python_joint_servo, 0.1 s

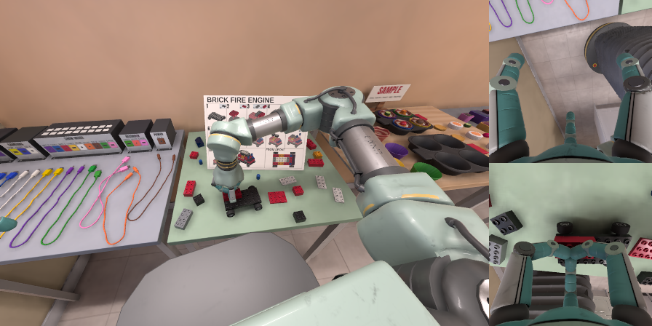R joints 95 26 -103 114 -118 93 2, 426 -76 49, 1 1 -100, -54 -84 -1, 0, tips 0 -8 127, 6 4 127, -7 4 127. L joints 132 74 -92 123 -120 151 -86, 298 368 290, 0 0 -100, 17 -99 0, 142, tips 0 82 147, 71 -41 147, -71 -41 147. Torso joints 269. Base. Head -18 45. Camera 98 -23 528, 67 -22 -71, -31 -95 0
right.servo_j([1.664, 0.456, -1.790, 1.990, -2.066, 1.629, 0.042])
right.gripper.move(0.000)
right.move_thumb(0.000, -0.008, 0.127)
right.move_index(0.006, 0.004, 0.127)
right.move_middle(-0.007, 0.004, 0.127)
left.servo_j([2.299, 1.286, -1.612, 2.154, -2.095, 2.628, -1.506])
left.gripper.move(0.142)
left.move_thumb(0.000, 0.082, 0.147)
left.move_index(0.071, -0.041, 0.147)
left.move_middle(-0.071, -0.041, 0.147)
torso.move(0.269)
base.move(0.000, 0.000, 0.000)
head.move(-0.313, 0.784)

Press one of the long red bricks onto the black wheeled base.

right.servo_j([1.640, 0.455, -1.806, 1.979, -2.078, 1.616, 0.042])
right.move_thumb(0.000, -0.005, 0.127)
right.move_index(0.000, 0.000, 0.124)
right.move_middle(-0.001, 0.001, 0.125)
left.servo_j([2.299, 1.283, -1.613, 2.150, -2.096, 2.628, -1.507])
